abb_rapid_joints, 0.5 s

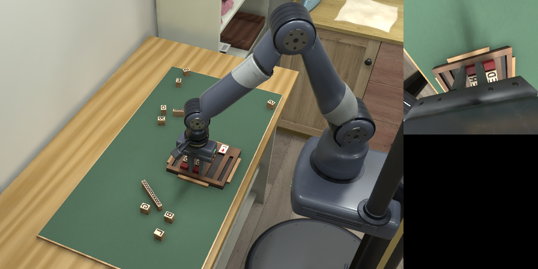R joints -22 39 95 0 45 -64, 458 161 44, 1 0 -100, 100 -6 1, 23. Torso joints 528. Base. Camera 151 1019 1079, 23 -68 -70, -94 -33 1
MoveAbsJ [-21.9,39.4,94.9,-0.2,45.5,-64.3], vmax, fine, tool0;
g_MoveTo 22.7;
Set_torso [528.0];
Set_base [0.0,0.0,0.0];

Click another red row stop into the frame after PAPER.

MoveAbsJ [-21.8,38.9,94.9,-0.2,46.0,-64.4], vmax, fine, tool0;
g_MoveTo 9.7;
Set_base [0.1,0.2,0.0];
